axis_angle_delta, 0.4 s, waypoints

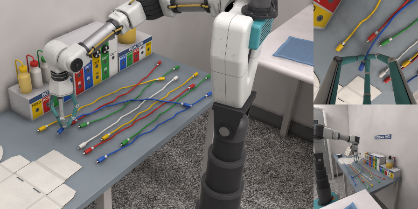R 597 63 821, 1 0 -100, -100 -3 -1, 4, tips 0 -8 200, 8 5 200, -1 7 197. Base. Camera -275 1092 1795, 37 -75 -55, -89 -46 3

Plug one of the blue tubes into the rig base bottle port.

position: 0.3 -1.1 0.9; rotation: -0.05 -0.07 -1.00 6.9; gripper: 0.0; thumb: 0.0 0.9 -0.3; index: -0.9 -0.6 -0.4; middle: -0.2 -0.6 0.0
base: 0.0 0.0 0.0
